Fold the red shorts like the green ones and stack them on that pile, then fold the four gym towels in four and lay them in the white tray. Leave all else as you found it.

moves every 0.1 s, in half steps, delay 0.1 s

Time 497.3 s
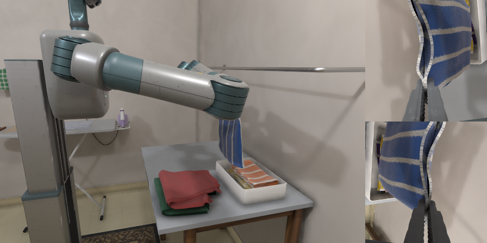C514 R559555488569570517568429517007e527523393 L549555530569571517431571484006e476533594

hold
hold
hold
hold
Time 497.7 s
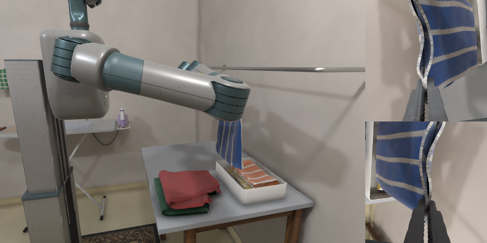C514 R560555486569571517569429516007e527523393 L550555529569571517431571484006e476533593

hold
hold
hold
hold
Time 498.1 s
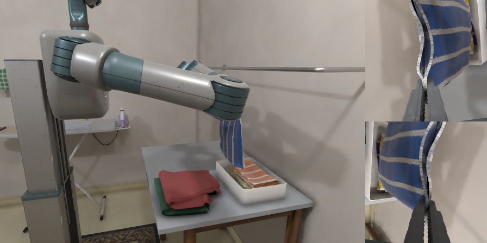C514 R560555487569571517569429516007e527523393 L550555529569571517431571484006e476533593

hold
hold
hold
hold
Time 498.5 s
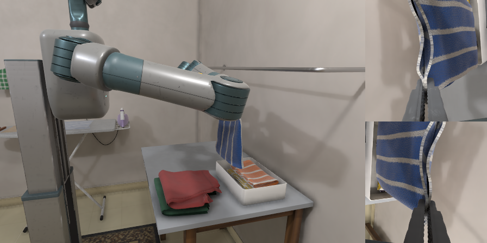C514 R560555487569571517569429516007e527523393 L550555529569571517431571484006e476533594

hold
hold
hold
hold
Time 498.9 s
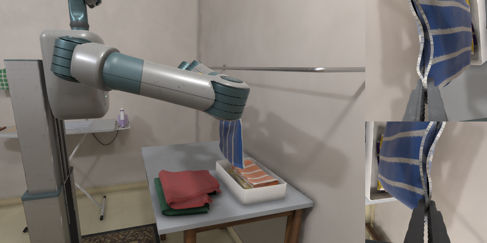C514 R560555487569571517569429516007e527523393 L550555529569571517431571484006e476533594

hold
hold
hold
hold
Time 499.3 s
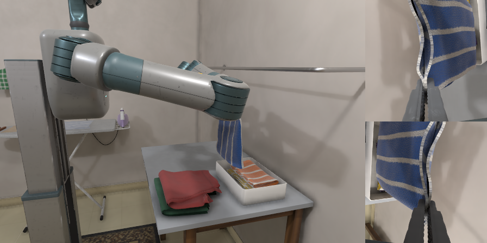C514 R560555487569571517569429516007e527523393 L550555529569571517431571484006e476533594

hold
hold
hold
hold
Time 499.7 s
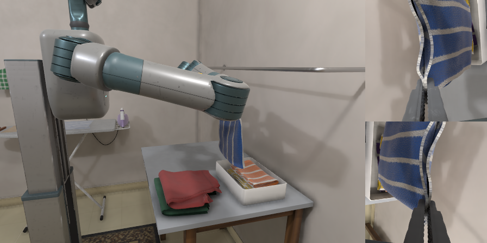C514 R560555487569571517569429516007e527523393 L550555529569571517431571484006e476533594

hold
hold
hold
hold
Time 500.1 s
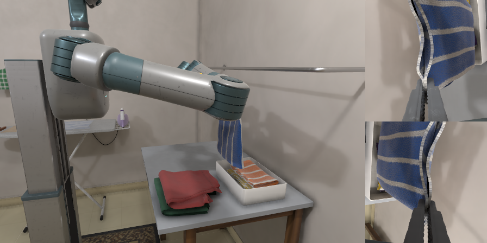C514 R560555487569571517569429516007e527523393 L550555529569571517431571484006e476533594

hold
hold
hold
hold
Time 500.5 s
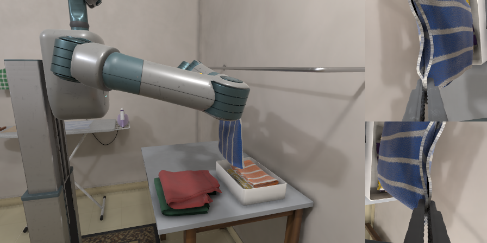C514 R560555487569571517569429516007e527523393 L550555529569571517431571484006e476533594

R499502497 L499502497
R505508493 L507508494
R511518490500502500500 L515518491500502500500
R517526486500504500500 L523526488500504500500
R522534483500504500500 L528534486
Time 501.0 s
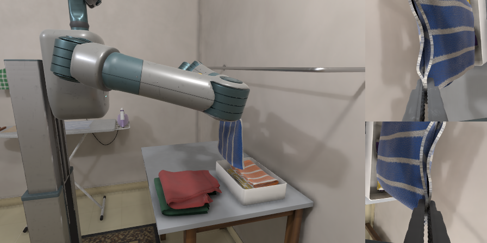C514 R561556486569571517569429516007e527523392 L551556528569571517431571484006e476534593

R526538485498506499500 L533538488498504499500
R529542488498506499500 L535540489498506499500
R529542493498506499500 L537542496498506499500
R529544497500506500500 L538542499500506500500
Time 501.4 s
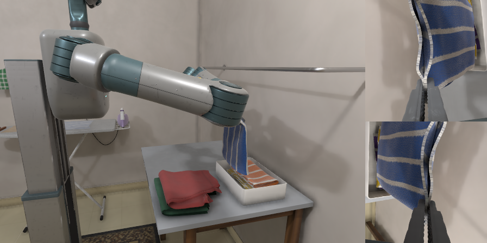C514 R566562484569571515569429514007e526526390 L557562526569571515431571485006e476536591

R528542501500506500500 L536540502500506500500
R527540503 L533538503500506500500
R524532504 L528534506
R520526504 L523528508
